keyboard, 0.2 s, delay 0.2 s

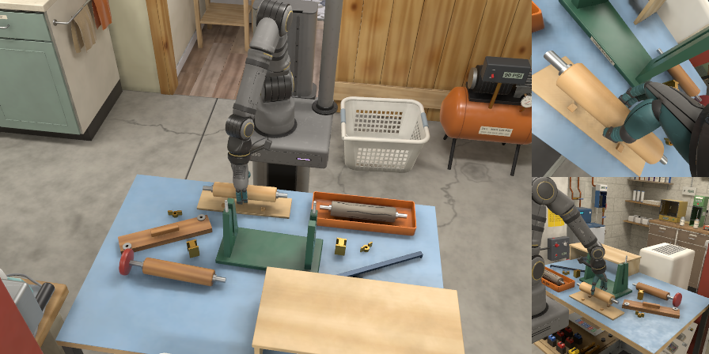R -65 1105 1122, 6 94 33, -14 33 -93, 37, tips 12 14 104, 20 64 105, 6 64 105. Base. Camera 2024, 0 68 73, 100 0 0

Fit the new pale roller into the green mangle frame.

> d13 r38 s33 k4 x15
